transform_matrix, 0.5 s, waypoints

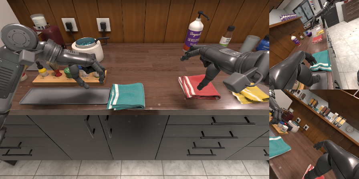R 457 -189 1086, 44 18 -88, 81 33 48, 94, tips 15 -7 124, 24 101 125, 7 101 125, -10 41 66, -21 39 60. L 471 147 1028, -6 -24 -97, -39 90 -20, 38, tips 15 -20 124, 23 -73 125, 6 -73 125, -10 -40 66, -21 -39 60. Base. Head 0 39. Camera 122 -1 1332, 72 0 -70, 0 -100 0
right matrix: -0.375 0.814 0.444 0.457 0.927 0.329 0.180 -0.189 0.000 0.479 -0.878 1.086; gripper: 0.094; thumb: 0.015 -0.007 0.124; index: 0.024 0.101 0.125; middle: 0.007 0.101 0.125; ring: -0.010 0.041 0.066; little: -0.021 0.039 0.060
left matrix: -0.918 -0.391 -0.062 0.471 -0.367 0.899 -0.239 0.147 0.149 -0.196 -0.969 1.028; gripper: 0.038; thumb: 0.015 -0.020 0.124; index: 0.023 -0.073 0.125; middle: 0.006 -0.073 0.125; ring: -0.010 -0.040 0.066; little: -0.021 -0.039 0.060
base: 0.000 0.000 0.000
head: -0.002 0.682

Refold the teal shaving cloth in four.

right matrix: -0.376 0.813 0.444 0.457 0.927 0.329 0.181 -0.190 0.001 0.480 -0.877 1.086; gripper: 0.093; ring: -0.010 0.041 0.065
left matrix: -0.999 -0.044 -0.010 0.509 -0.044 0.999 -0.030 0.041 0.012 -0.030 -0.999 0.995; ring: -0.010 -0.040 0.067
head: 0.000 0.680
